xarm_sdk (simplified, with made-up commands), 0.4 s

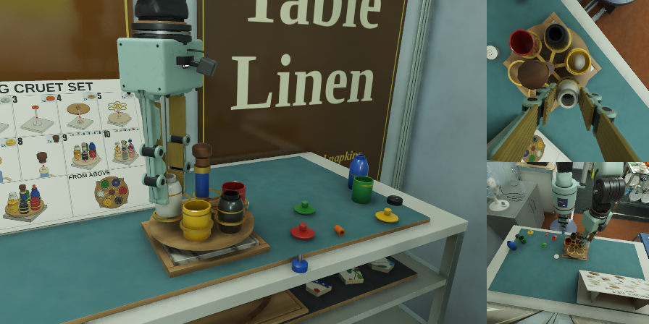R 772 273 133, 0 0 -100, -64 77 0, 45. Camera 174 451 381, 83 -45 -32, -47 -88 3
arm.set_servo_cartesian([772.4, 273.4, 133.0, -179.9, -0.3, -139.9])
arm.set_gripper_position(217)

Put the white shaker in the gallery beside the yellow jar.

arm.set_servo_cartesian([771.5, 273.0, 109.0, -179.9, -0.2, -139.9])
arm.set_gripper_position(198)
